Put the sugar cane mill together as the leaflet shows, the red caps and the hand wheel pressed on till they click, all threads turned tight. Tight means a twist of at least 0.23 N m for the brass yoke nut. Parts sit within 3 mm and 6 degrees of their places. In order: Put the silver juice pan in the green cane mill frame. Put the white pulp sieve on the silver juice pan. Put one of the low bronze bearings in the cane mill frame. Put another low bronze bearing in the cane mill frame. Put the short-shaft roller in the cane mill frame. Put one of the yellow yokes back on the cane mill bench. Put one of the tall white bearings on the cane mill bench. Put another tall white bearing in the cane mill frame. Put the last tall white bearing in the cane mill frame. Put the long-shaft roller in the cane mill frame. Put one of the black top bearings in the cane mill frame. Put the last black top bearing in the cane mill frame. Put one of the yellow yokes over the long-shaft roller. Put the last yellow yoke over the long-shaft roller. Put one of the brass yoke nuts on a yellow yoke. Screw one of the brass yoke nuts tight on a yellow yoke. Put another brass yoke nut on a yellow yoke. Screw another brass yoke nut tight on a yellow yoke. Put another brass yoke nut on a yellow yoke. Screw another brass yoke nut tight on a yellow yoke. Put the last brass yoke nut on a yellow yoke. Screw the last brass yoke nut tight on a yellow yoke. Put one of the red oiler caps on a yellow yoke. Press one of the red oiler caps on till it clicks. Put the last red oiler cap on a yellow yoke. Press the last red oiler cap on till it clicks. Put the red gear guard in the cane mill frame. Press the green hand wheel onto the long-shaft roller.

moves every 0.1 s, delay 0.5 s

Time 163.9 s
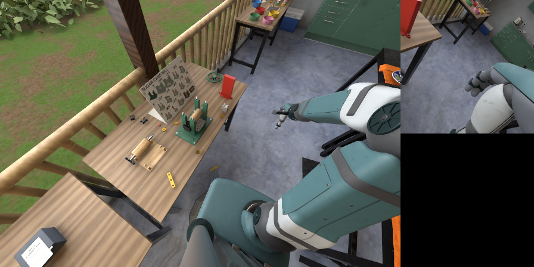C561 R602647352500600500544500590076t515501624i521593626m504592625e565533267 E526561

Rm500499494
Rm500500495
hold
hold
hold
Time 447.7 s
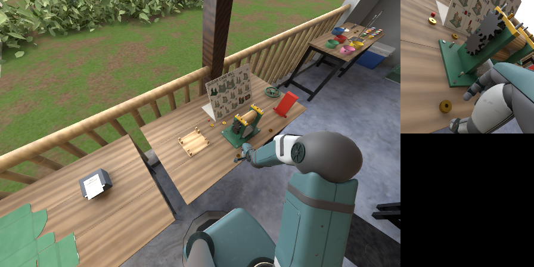C557 R565696336499600501518500598023t515520624i516573626m506543574e559561275 E560557

R499516504
R499513501
R500508499
hold
R500500500
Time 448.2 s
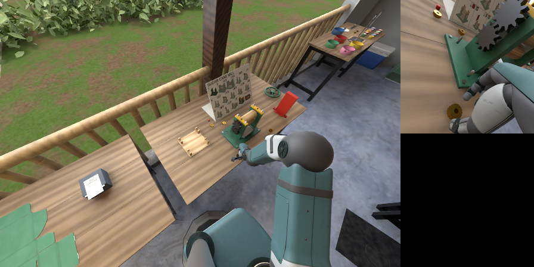C557 R564708342499600500516500599023t515520624i516573626m506543574e559572282 E560557

hold
Rt500506500i500493500
hold
Ri500493499
Rt500505500i500493499
Rt500504500i500494500
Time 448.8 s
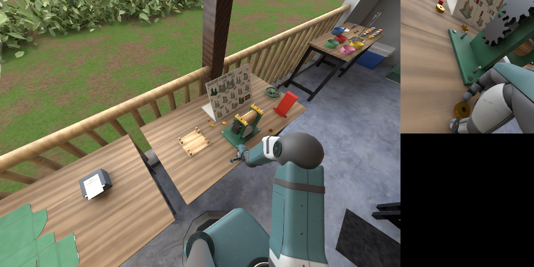C557 R564713343499600501516500599023t515520624i516573626m506543574e559577285 E560557

Rt500502500i499500500
Rt500505498i500495498m500500499
Rt501512497i502489496m500500497
R500498500t501517495i503483494
R500489500t501517495m500500497
R500479501t501518495i502483495m500500497
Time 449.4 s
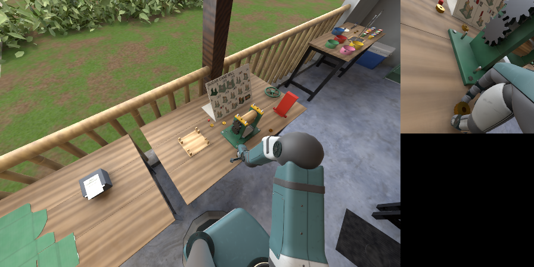C557 R564713343499600501516500599012t515527625i516564626m506543574e559577285 E560557

R501471503m500500497
R501465507i503483494m500500497
R502459512t502518494m500500497
R502455515i503482493m500500497
R502454517m500500497
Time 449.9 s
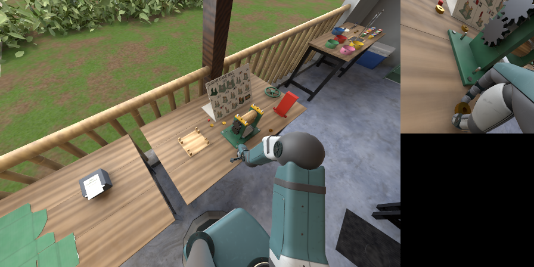C557 R564711342499600501516500599009t515529624i516563625m507544571e559575284 E560557

R502454518m500500497
R503454519
R503454520
R504455521i503483494m500501499
R505457523
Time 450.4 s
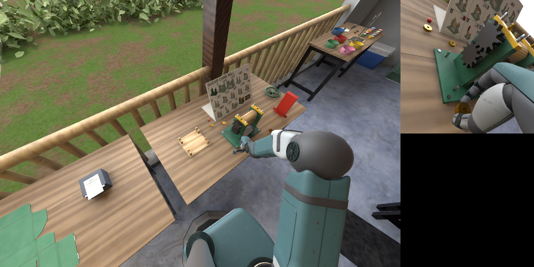C557 R564691347499600501516499599009t515529624i516562625m507544567e558562276 E560557

R507463526
R508469527500501500500
R507478523
R506486516501501500500
R503493508
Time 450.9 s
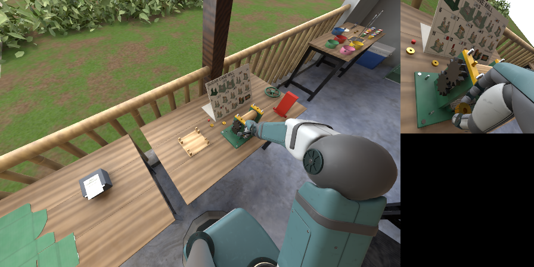C557 R566667358499600501516500599009t515529624i516562625m507544564e556552267 E560557

hold
hold
hold
R499505505501499499500
R497510510501497498500
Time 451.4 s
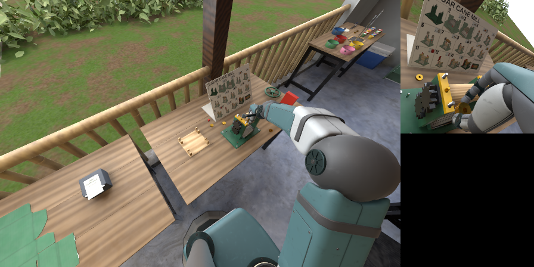C557 R569652369499600500517500599009t515529624i516562625m507545563e557552267 E560557

R495513512501496497500
R495513511501496497500t503518495
R497512506501497498500
R498510503
R499506501
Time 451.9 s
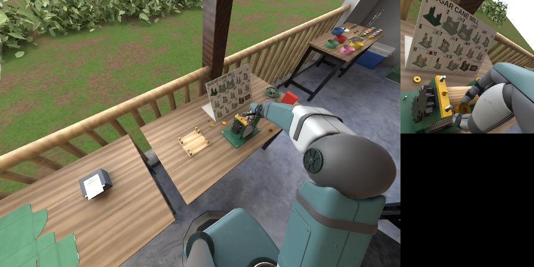C557 R569653372500600502516498599009t515529624i516562625m507545563e557553268 E560557

hold
hold
R500500499
R500502499
R500504499
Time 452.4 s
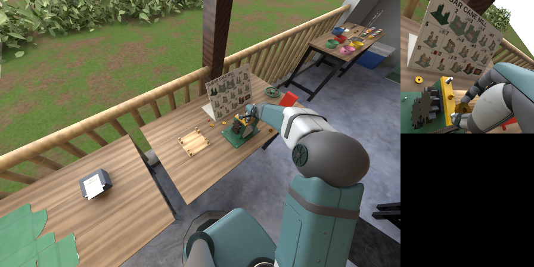C557 R568659376503600503511497599009t516529624i516562625m507545563e557558273 E560557

R501505500
R501506500
R500506500
R499506500
R499505500
R500504500t502519494i502482494
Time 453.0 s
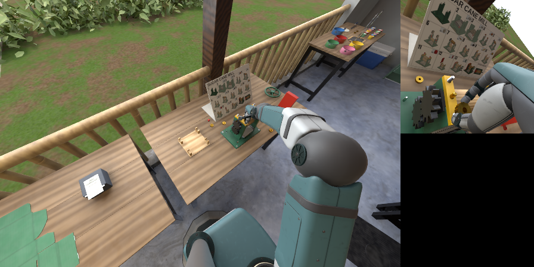C557 R568660376503600503511497599009t516529624i516562625m507545563e557558273 E560557

R500502499
hold
R500500500
hold
hold
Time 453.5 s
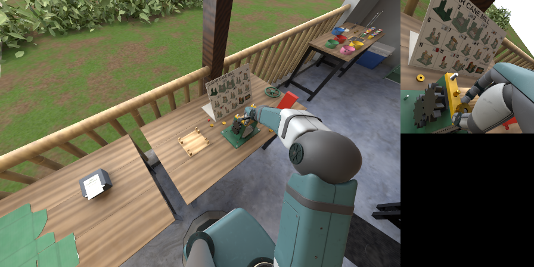C557 R568663376503600503511497599008t516530624i516562625m507545563e557560275 E560557

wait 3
Rt501510497i502489497
Rt500501500i500499500
Rt500498500i500502500
Rt500496500i500504500
Rt500491500i500510500m500500502
Rt500482500i500519500
Rt500487500i500514500m500498507
Rm500498508
Rt499499500m499499507
Rm499501505
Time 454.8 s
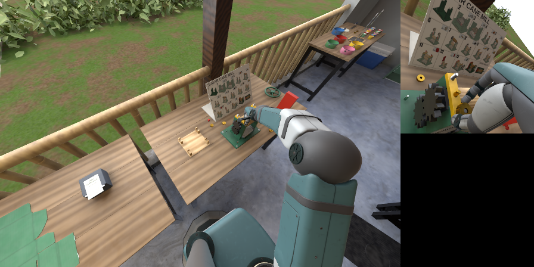C557 R568663376503600503511497599013t516527624i515565625m507545563e557560275 E560557

R500500498
R501499496499501501500
R501499495498501501500
R501499495498501501500
R501499494498501501500
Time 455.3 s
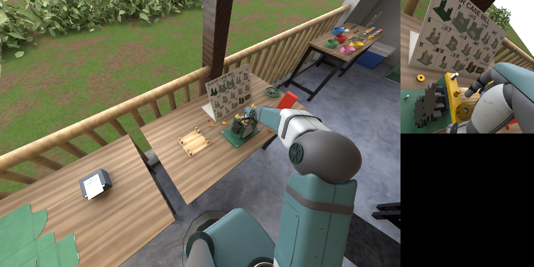C557 R568663376503600503511497599034t515513624i515581626m506543572e557560275 E560557

R501499494497501501500
R501500494497501501500
R501499495498501501500
R500499494498502501500
R501499494498502501500
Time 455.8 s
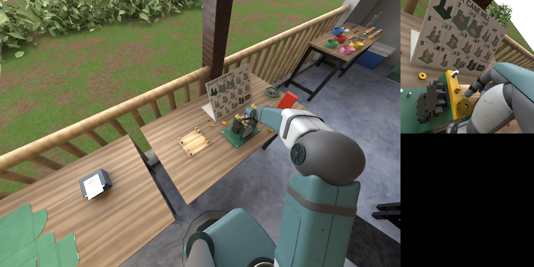C557 R568663374502600501512499599034t515513624i515581626m506544574e557559274 E560557

R502500494498501501500i500496500
R504500495i499494500
R506500495499501500500i499491500
R507500494i499489500
R506500494500501500500i500488500
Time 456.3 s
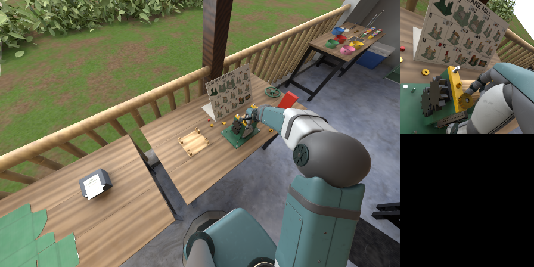C557 R568663371500600496515504599036t515513624i515585625m506544574e557558273 E560557

R503500493500501500500i501487499
R501500493i502487499
R500500492i502487499
R497499493i503489500
R494499495
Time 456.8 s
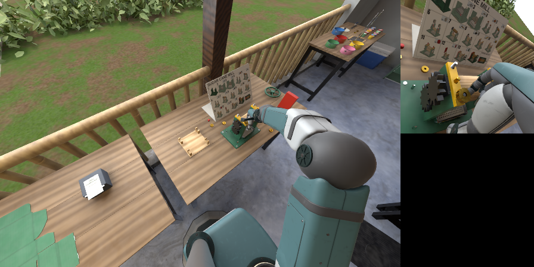C557 R570662369499600495516505599037t515513624i514587625m506544574e558557272 E560557

R493500496500499500500
R493500497i502499500
R492501499i501502500
R492501500500498500500i501505501
R492501501i500507501
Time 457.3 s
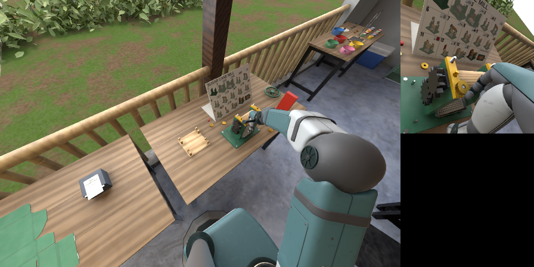C557 R571662366499600495517505598031t515513624i514575625m506544574e558556270 E560557

R492501502i500509501
R493501504500498500500i500511501
R494501505i500512501
R495501506i499514501
R496501507i499515500
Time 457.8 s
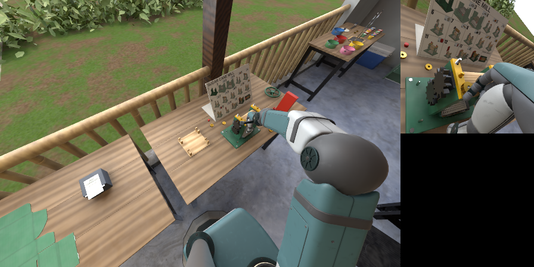C557 R568662365499600495516505599029t515513624i516571625m506544574e557554270 E560557

R497501508500499500500i499516500
R500501508i498517500
R504501507i497514499
R505501506
R506500505500501500500
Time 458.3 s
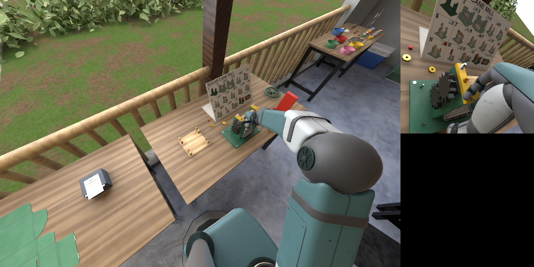C557 R566662366499600495514505599030t515513624i517573625m506544574e556555270 E560557

R507500503i498499500
R506500501500501500500i500493501
R506500501500501500500i500490501
R507500500500501500500i501489501
R507500498500501500500i500489500
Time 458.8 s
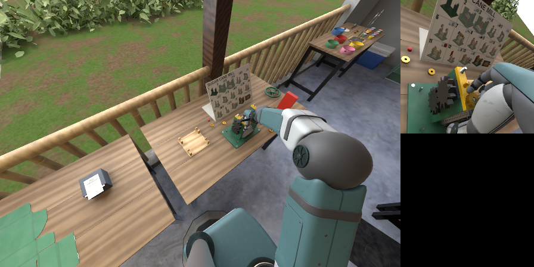C557 R565663369499600495513505599039t515513624i515590625m506544574e556557272 E560557

R506500496500502500500i500488500
R506500495i500488499
R506500494i501486499
R505500493500501500500i501485499
R502500492i502485499
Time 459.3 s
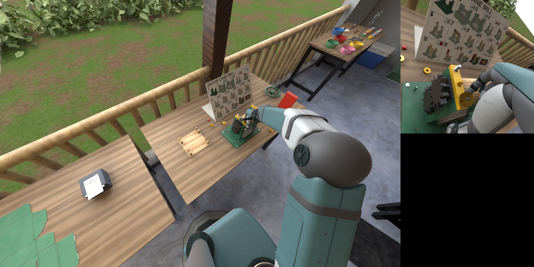C557 R568663370499600495515505599037t515513624i515588625m506544574e557558272 E560557

R500499492
R498499493i503488500
R495499494
R493500495i502495500
R493500496i501499500
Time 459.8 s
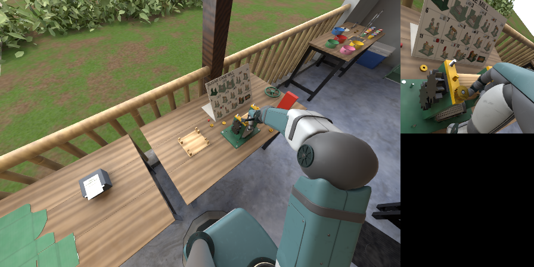C557 R571663368499600495517505598035t515513624i514583625m506544574e558557271 E560557

R493500498499498500500i501503501
R492500499i500506501
R493500501500499500500i500508501
R493501502500499500500i499510501
R493501502i499512501
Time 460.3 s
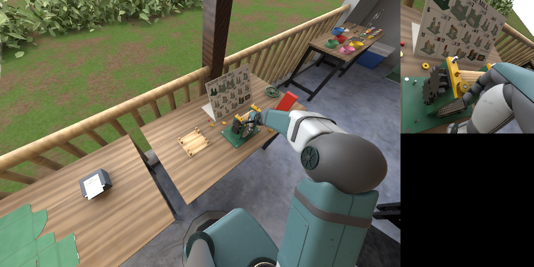C557 R570663366499600495517505598029t515513624i516570625m506544574e558555270 E560557

R494501504500499500500i499513500
R495501505500499500500i499514500
R496501507500499500500i499516500
R496501507500499500500i499517500
R498501508i499519500
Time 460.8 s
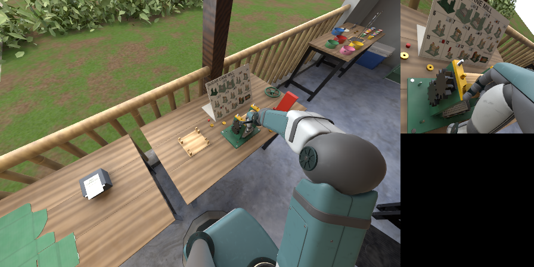C557 R567662365499600495515505599029t515513624i516571625m506544574e557555270 E560557

R502501508i498518499
R505501507i498513499
R506500506i498506499
R506499504i498500500
R505500502500501500500i500491501
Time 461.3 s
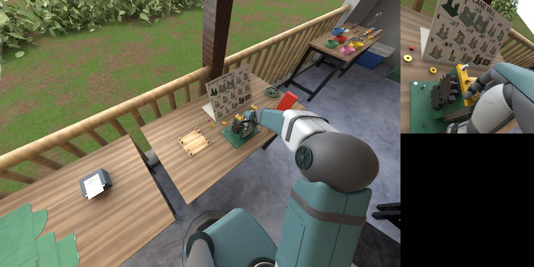C557 R564663367499600495513505599032t515513624i517577625m506544574e556555271 E560557

R506500501i500489501
R506500501500501500500i501489501
R506500499500501500500i500490500
R507500496500501500500i500490500
R507500495500501500500i500489500
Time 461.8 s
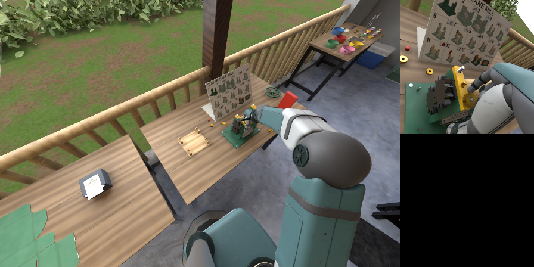C557 R566663370499600495514505599040t515513624i514592624m506544574e556557272 E560557

R507500494i500488500
R506500494500501500500i501487499
R503500493i501486499
R501500492i502486499
R499500491i502486499
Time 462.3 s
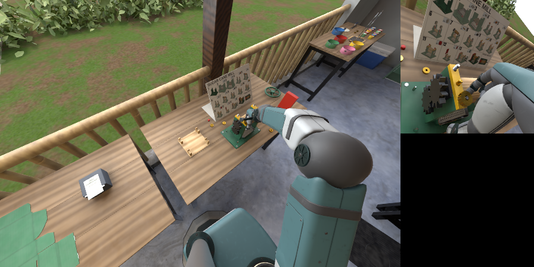C557 R569663370499600495515505599037t515513624i515587625m506544574e558558272 E560557

R497499492
R494499495i502494500
R493500496i501498501
R493500497i501502501
R492500498499499500500i501504501
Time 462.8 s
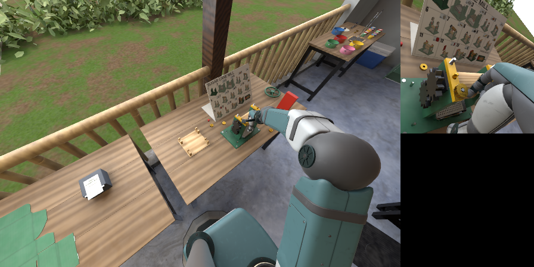C557 R571663368499600495517505598035t515513624i514582625m506544574e558557271 E560557

R491500500i501506501
R492500502500498500500i501508501
R492500502i500510501
R493500503i500511500
R494501505500499500500i500513500
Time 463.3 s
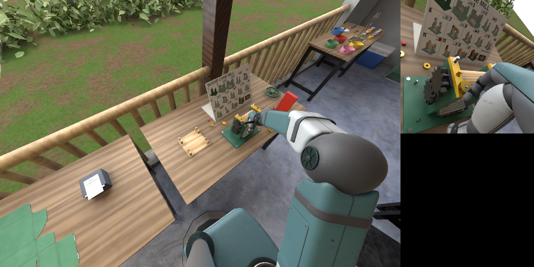C557 R570663365499600495517505598029t515513624i515572625m506544574e558555270 E560557

R495501506i500514500
R495501507500499500500i499516500
R497501508i499517500
R500500508i498518500
R504500507i497515499
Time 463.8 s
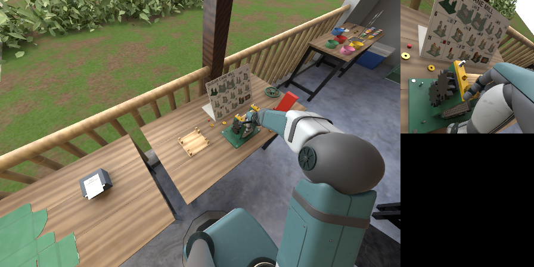C557 R567663365499600495515505599030t515513624i516573625m506544574e557555270 E560557

R505500506
R505500505i497503499
R505500502i499495501
R506500501500501500500i500490501
R506500501i501489501
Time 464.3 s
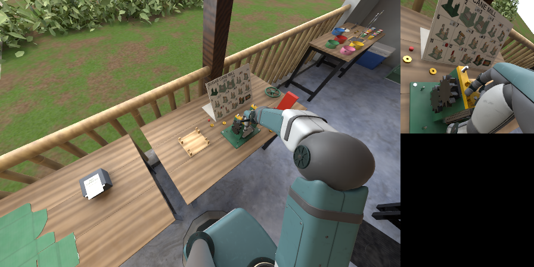C557 R565663368499600495513506599035t515513624i517584625m506544574e556556271 E560557

R507501500500501500500i501489500
R507500498500501500500i501489500
R507500496500501500500i500489500
R507500494500501500500i500488500
R506500494500502500500i500487500
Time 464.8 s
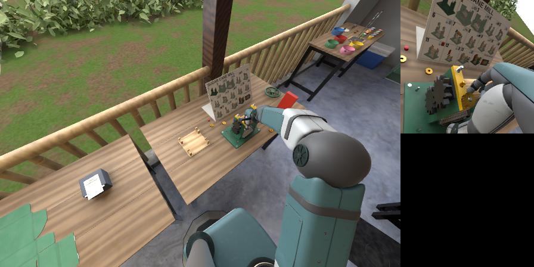C557 R567663370499600495514505599038t515513624i514589625m506544574e557558272 E560557

R505500493i500485499
R502500492i501485499
R500500492i502486499
R498499492
R495499494
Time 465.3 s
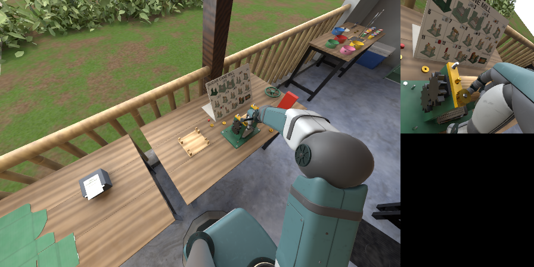C557 R570663370499600495516505599037t515513624i515587625m506544574e558558272 E560557

R493499496500499500500i502495500
R493500496i501499500
R493500497i501502501
R492500499500499500500i500505501
R493500501500498500500i500507501
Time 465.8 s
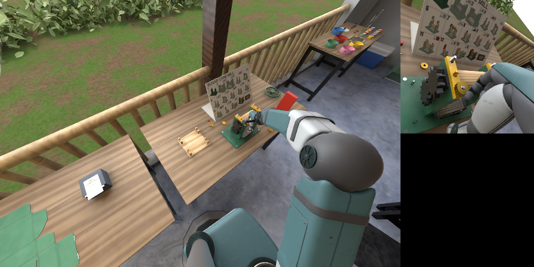C557 R571663367499600495517505598031t515513624i515574625m506544574e558556271 E560557

R493501502i500509501
R493501502i500511501
R493501503499499500500i500513501
R495501506i500514500
R496501507500499500500i499515500
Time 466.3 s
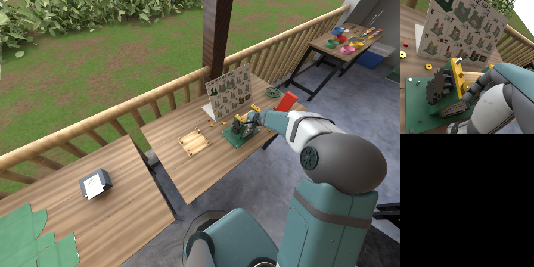C557 R568663365499600495516505599029t515513624i516571625m506544574e557555270 E560557

R496501507i499517500
R499501508500499500500i498518500
R502501508i498517500
R505500506i497511499
R505500505
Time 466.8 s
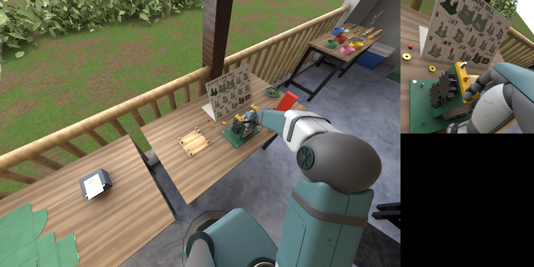C557 R566663366499600495514506599030t515513624i517572625m506544574e556555271 E560557

R505500503500501500500i498499500
R506500502i500494500
R506500501501501500500i501490501
R506500501501501500500i501490500
R506500499500501500500i500490500
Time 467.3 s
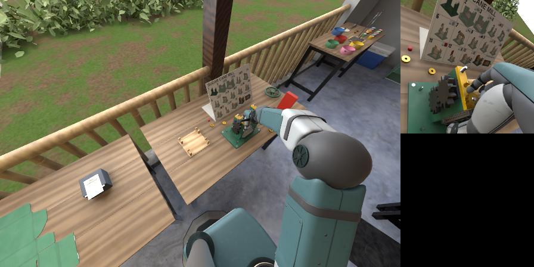C557 R565663369499600495513506599039t515513624i515592625m506544574e556557272 E560557

R507500497i500489500
R507500495500502500500i500489500
R507500494i500488500
R506499494i500486500
R503499493i501485500
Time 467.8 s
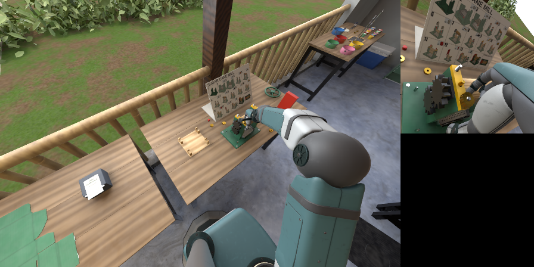C557 R568663370499600495515505599037t515513624i515587625m506544574e557558273 E560557

R501500492
R499500492i502487499
R497499493i503489499
R494499495
R493500496i502496500
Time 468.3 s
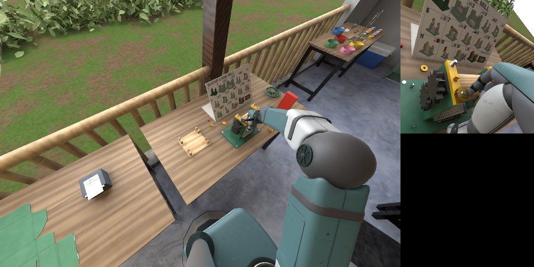C557 R571663369499600495517505599035t515513624i514584625m506544574e558557272 E560557

R492500496i501501500
R492500498499499500500i501504501
R492500500i500507501
R493501501500499500500i500508501
R493501502500498500500i500510501
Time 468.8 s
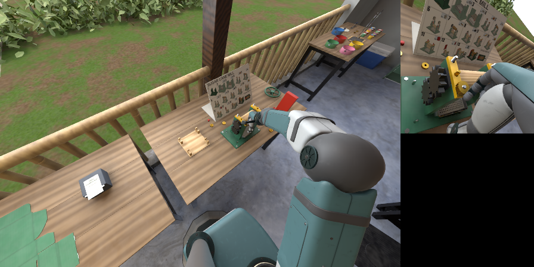C557 R571663366499600495517505598029t515513624i515571624m506544574e558556271 E560557

R493501503i500512501
R494501504i499513501
R495502505500499500500i499515500
R495502507i499517500
R496502508500499500500i499518500
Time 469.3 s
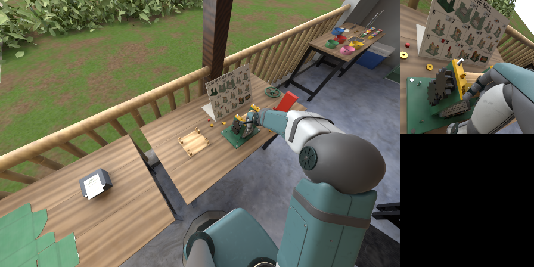C557 R567663365499600495515505599029t515513624i516571625m506544574e557555270 E560557

R499501509i499520500
R504500508i498519499
R505500506
R505500505500501500500i497505499
R505500503i499496501
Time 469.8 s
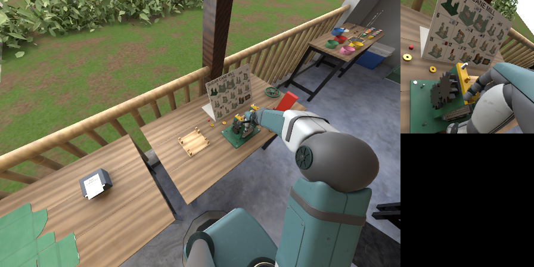C557 R565663367499600495514505599030t515513624i517573625m506544574e556555271 E560557

R506500501500501500500i500490501
R506500501i501489501
R506500500500501500500i501490500
R507500498i500490500
R507500496500501500500i499490500
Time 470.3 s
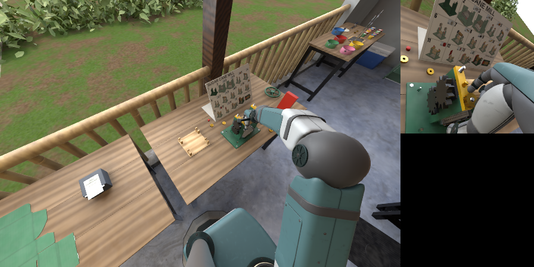C557 R566663370499600495514505599040t515513624i514593624m506544574e556557272 E560557

R507500495500502500500i499489500
R507500494i499488500
R506500493i500486500
R505499491i500485500
R502499491i501485499
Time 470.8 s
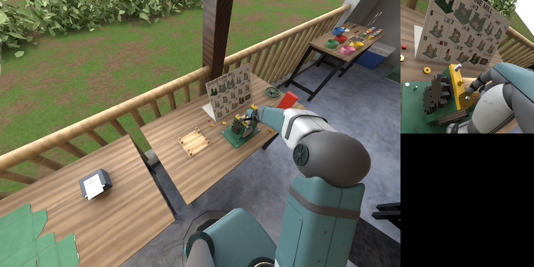C557 R569663370499600495515505599037t515513624i516587625m506544574e558558273 E560557

R499500491i502485499
R496500493
R494500495
R493499496i501499500
R493500497500499500500i501503501
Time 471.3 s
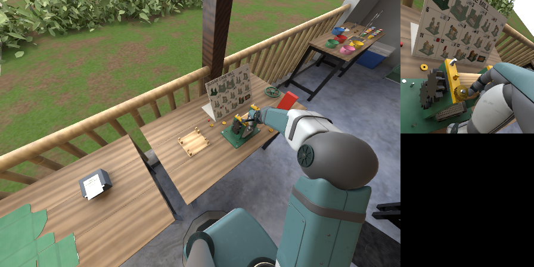C557 R571663368499600495517505598036t515513624i514585625m506544574e558557271 E560557

Ri500506501
Ri500508501
Ri500509501
Ri500511501
Ri500512501
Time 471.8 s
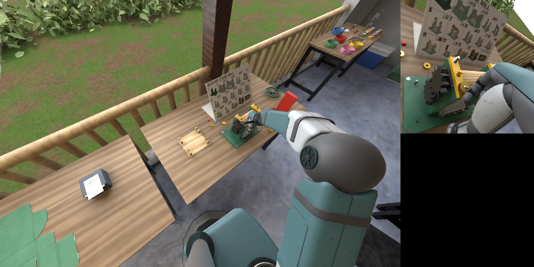C557 R570663365499600495517505598029t515513624i516571624m506544574e558555270 E560557

Ri500513500
Rt500502500i500510500
R499497505500499499500t501506500i500501500
R499490508500498499500i500500501
R498488515501495497500t500506500i500500501
R498492522503491494500i500499500
R499500523503490493500t500509499i500490498m500500498
R500504520502491494500t500501500i499500500m501500500
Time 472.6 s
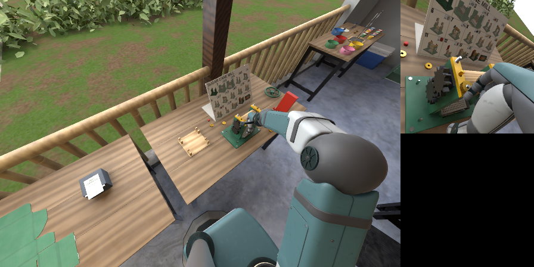C557 R569663365499600495516505599029t515514624i515573625m506544574e558555270 E560557

R499508512502494496500m500500501
R499512505i500505501
R500511501i500502500
hold
hold
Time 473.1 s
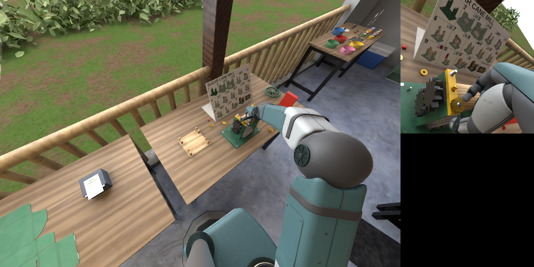C557 R569660374508600498504501600017t515523624i516568625m506544573e557557272 E560557

hold
Rt500506500i500495500
hold
Ri500495500
Rt500501500i500495500
